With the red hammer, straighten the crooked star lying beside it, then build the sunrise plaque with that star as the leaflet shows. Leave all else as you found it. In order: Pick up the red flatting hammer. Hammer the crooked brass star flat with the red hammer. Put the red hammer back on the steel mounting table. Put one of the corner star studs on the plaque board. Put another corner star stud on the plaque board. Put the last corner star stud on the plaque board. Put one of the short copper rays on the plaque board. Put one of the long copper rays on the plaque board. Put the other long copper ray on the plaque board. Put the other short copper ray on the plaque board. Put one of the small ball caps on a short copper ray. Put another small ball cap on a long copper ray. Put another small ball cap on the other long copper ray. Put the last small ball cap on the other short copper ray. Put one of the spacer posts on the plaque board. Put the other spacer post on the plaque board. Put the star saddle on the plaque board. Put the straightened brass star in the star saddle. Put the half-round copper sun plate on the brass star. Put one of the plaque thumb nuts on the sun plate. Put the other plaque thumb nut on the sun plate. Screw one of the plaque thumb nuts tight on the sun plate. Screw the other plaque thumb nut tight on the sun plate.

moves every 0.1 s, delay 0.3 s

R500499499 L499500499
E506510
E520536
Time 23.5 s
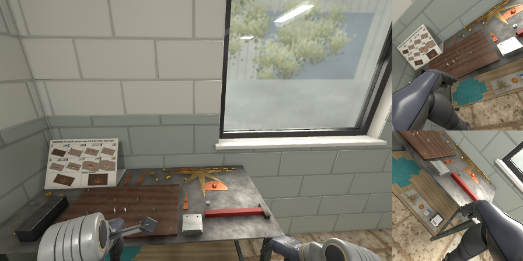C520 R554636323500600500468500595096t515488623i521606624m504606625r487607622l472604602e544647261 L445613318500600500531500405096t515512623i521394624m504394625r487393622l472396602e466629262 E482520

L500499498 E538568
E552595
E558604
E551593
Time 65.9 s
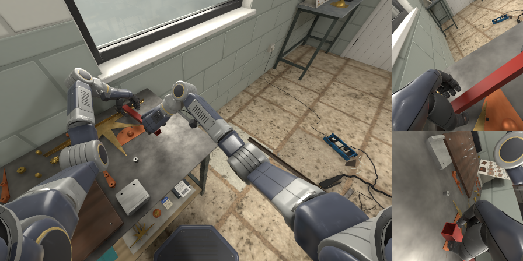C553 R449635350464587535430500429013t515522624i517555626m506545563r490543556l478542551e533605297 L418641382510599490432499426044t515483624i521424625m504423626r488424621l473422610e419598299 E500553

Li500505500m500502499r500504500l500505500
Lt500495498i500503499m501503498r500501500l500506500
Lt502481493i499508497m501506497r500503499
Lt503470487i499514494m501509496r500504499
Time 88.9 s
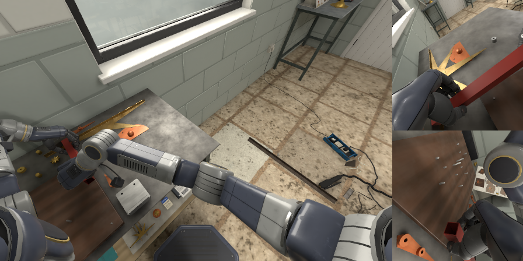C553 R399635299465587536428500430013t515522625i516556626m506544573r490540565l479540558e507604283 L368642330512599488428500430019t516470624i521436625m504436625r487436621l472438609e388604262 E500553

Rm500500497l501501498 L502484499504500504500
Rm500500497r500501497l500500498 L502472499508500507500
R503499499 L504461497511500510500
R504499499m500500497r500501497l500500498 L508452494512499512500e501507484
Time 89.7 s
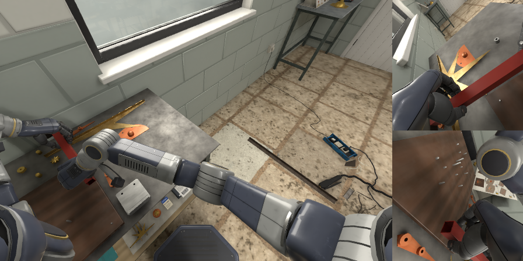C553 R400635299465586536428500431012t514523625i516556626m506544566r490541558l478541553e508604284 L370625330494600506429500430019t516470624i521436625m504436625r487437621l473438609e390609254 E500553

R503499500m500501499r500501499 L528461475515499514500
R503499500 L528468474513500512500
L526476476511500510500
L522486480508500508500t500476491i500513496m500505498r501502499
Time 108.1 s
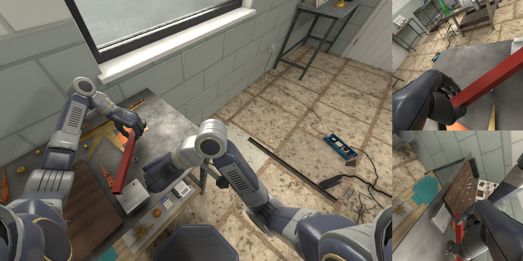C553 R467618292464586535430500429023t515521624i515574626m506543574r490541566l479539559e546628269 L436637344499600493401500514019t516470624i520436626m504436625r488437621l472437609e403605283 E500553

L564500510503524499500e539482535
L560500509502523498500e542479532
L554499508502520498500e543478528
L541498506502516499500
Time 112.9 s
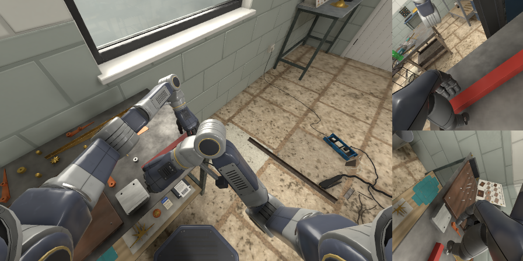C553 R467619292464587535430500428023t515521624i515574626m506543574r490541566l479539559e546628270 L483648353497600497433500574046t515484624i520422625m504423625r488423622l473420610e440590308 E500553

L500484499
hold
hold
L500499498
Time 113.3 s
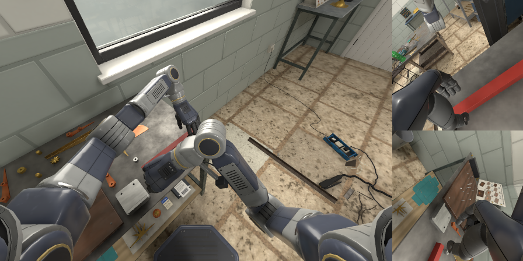C553 R467619292464587535430500428023t515521624i515574626m506543574r490541566l479539559e546628270 L483639353497600497433500574046t515484624i520422625m504423625r488423622l473420610e438589309 E500553

hold
hold
hold
Lt500503501i500496502m500504498r500501500
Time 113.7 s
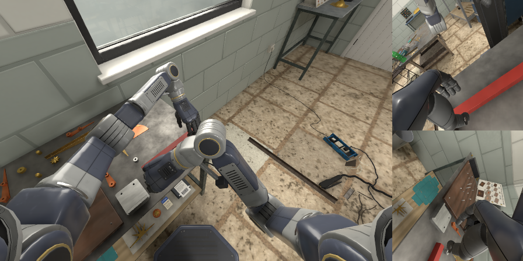C553 R467619292464587535430500429023t515521624i515574626m506543574r490541566l479539559e546628270 L483638353497600497433500575046t515484624i520422625m504423625r488423622l473420610e438588309 E500553

Lt499511502i498487502m501520487r500514494l500504500
Lt500521500i496478500m501528472r501533476l504527491
Lt500523498i495479497m502527459r502535456l506538473
Lt501517497i497486496m501513465r499520456l505533457
Lt500509498m501504479r501505472l502513462
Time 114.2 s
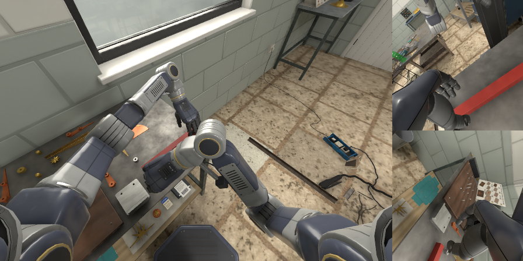C553 R467619292464587535430500428023t515521624i515574626m506543574r490541566l479539559e546628270 L483638353497600497433500575054t515495626i519408627m505443611r490440613l474430609e438588309 E500553

Lr501500491l501502478
Lr501500498l500499492
Lm500500499r501500498l500499497
R502500500i501499499
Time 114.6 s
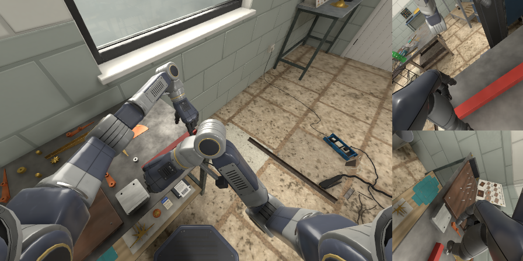C553 R467619292464587535430500428023t515521624i515574626m506543574r490541566l479539559e546628270 L483638353497600497433500574070t515512623i516399625m506456575r489460569l479461563e438588309 E500553

R511502505499504499500 Lr500500498
R522505510498509499500i500499500
R535509516497514498500
R546512522496518497500 L501499499
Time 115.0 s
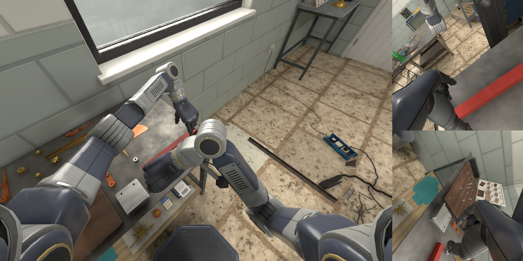C553 R469619294466587535428500430022t515521624i515573625m506543575r490541566l479539559e547628269 L483638353497600497433500574070t515512623i516399625m506456575r490460567l478461560e438588309 E500553

R551513525495520497500
R553513525495521497500
R553513526495521497500
R553513527494521497500
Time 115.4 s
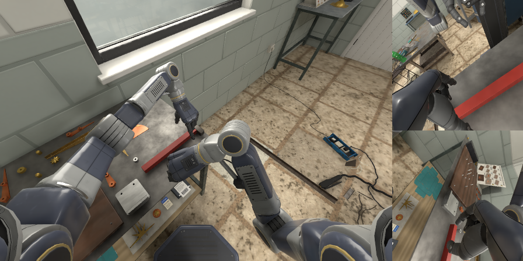C553 R488624303477590537413499450022t515521624i515573626m506543575r490541566l479539559e551631258 L483638353497600497433500574070t515512623i516399625m506456575r490460567l478460560e438588309 E500553

R553514527494521497500
R553514526494521498500
R553513526494521499500
R553513527495521499500
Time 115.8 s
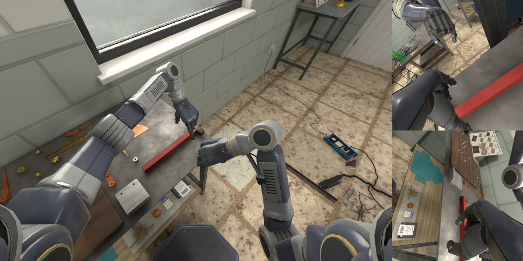C553 R511630315492594534402499480022t515521624i515573626m506543575r490541566l479539559e552633252 L483638353497600497433500574070t515512623i516399625m506456575r490460567l478460560e438588309 E500553

R553513527495521499500
R553513527494521500500
R553513527494521501500
R553513527495521501500
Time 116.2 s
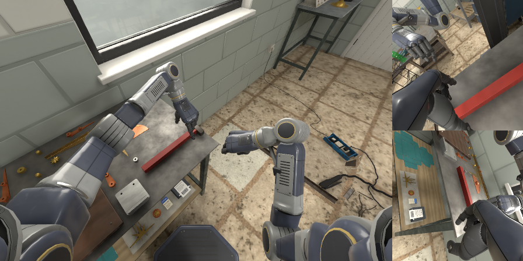C553 R535637327502597526401499512022t515521624i515573626m506543575r490541566l479539559e554632254 L483638353497600497433500574070t515512623i516399625m506456575r490460567l478460560e438588309 E500553

R554513527495521501500
R554513527495521502500e518492517
R554513527496521502500
R554513527496521502500
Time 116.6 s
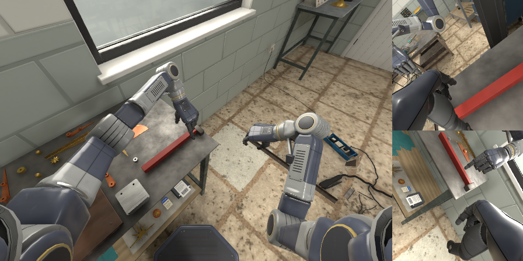C553 R559643339506599515410499543022t515521624i515573626m506543575r490541566l479539559e559630261 L483638353497600497433500575070t515512623i516399625m506456575r490460567l478460560e438588309 E500553

R553513527496521503500
R553513526497521503500
R549511525497520503500
R544510522497518503500
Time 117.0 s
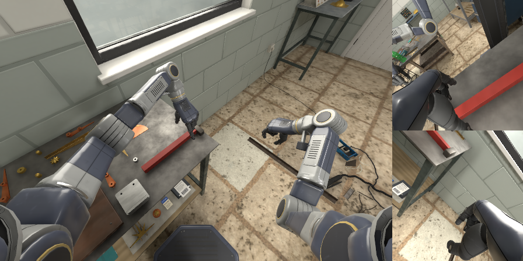C553 R583649350505600506428499569022t515521624i515573626m506543575r490541566l479539559e568625269 L483638353497600497433500574070t515512623i516399625m506456575r490460567l478460560e438588309 E500553

R533507517498513502500
R523504511499509501500
R511502505
R502500501501502499500
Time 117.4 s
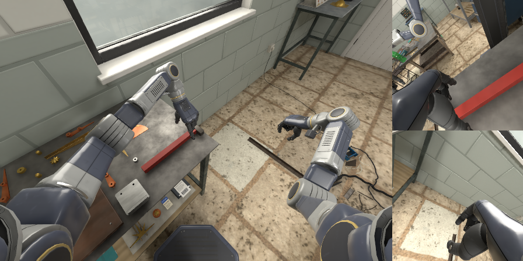C553 R602654360500600500448500585022t515521624i515573626m506543575r490541566l479539559e576617278 L483638353497600497433500574070t515512623i516399625m506456575r490460567l478460560e437588309 E500553

hold
hold
hold
hold
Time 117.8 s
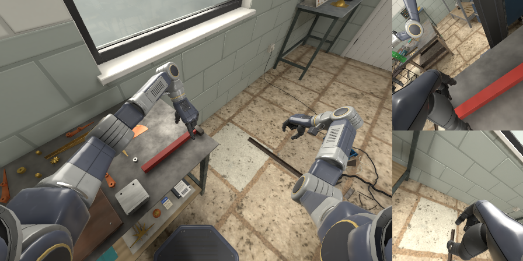C553 R605655361500600500452500588022t515521624i515573626m506543575r490541566l479539559e577616279 L483638353497600497433500575070t515512623i516399625m506456575r490460567l478460560e437588309 E500553

R498499500
R497498500
hold
hold
hold
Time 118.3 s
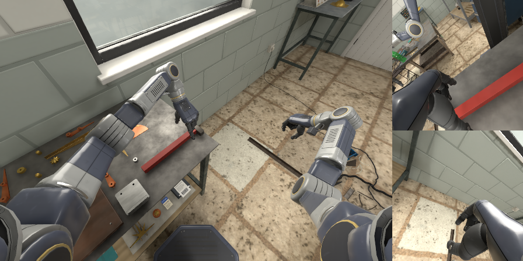C553 R605655362500600500452500588022t515521624i515573626m506543575r490541566l479539559e576616279 L483638353496600497433500574070t515512623i516399625m506456575r490460567l478460560e437588309 E500553

R499497499 L499497498e500495502
R499491499e502490501 L499491498e500488502
R499482499e502481501 L499483499e501480501
R500475499e501476502 L499476499e502476501
R499474498e501476502 L499474498e502475501
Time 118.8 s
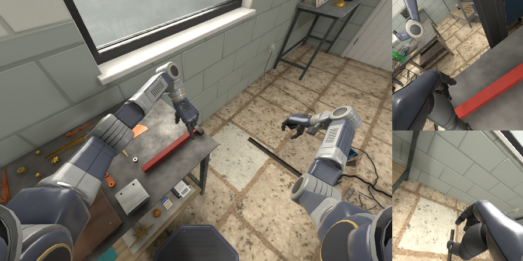C553 R604655361500600500452500588022t515521624i515573626m506543575r490541566l479539559e577615279 L483638353496600497433500575070t515512623i516399625m506456575r490460567l478460560e437587309 E500553

R499476499e501477502 L499476498e502476501
R499481499e500478502 L498481499e502478501
R499488499e500485502 L499489499e503485501
hold
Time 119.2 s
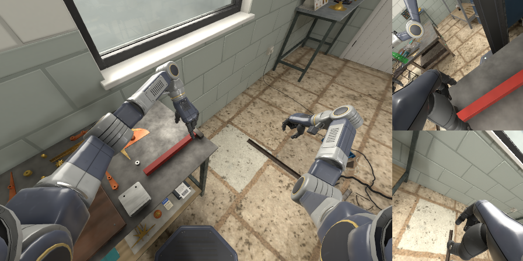C553 R605654361500600500452500588022t515521624i515573626m506543575r490541566l479539559e577615279 L483637353497600497433500575070t515512623i516399625m506456575r490460567l478460560e437586309 E500553

hold
hold
hold
hold
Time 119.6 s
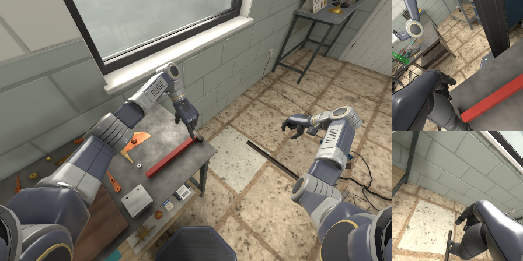C553 R605655361500600500452500588022t515521624i515573626m506543575r490541566l479539559e577616279 L483638353496600497433500574070t515512623i516399625m506456575r490460567l478460560e437588309 E500553

B499501503
B498503511
L498499498 B495505524
B493508537
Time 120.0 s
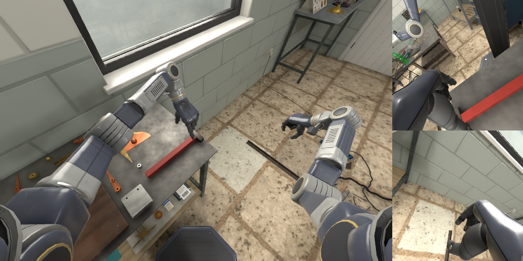C553 R604655361500600500452500588022t515521624i515573626m506543575r490541566l479539559e576616279 L483638353496600497433500575070t515512623i516399625m506456575r490460567l478460560e437588309 E500553

B490511548
B488513557
B487515565
B486516570
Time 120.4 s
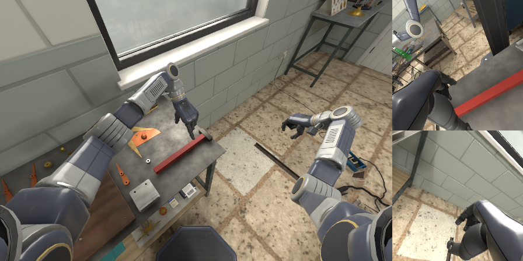C553 R604655361500600500452500588022t515521624i515573626m506543575r490541566l479539559e576616278 L483638353496600497433500575070t515512623i516399625m506456575r490460567l478460560e436588309 E500553

B484516574
B484516575
B485517574
B485516571
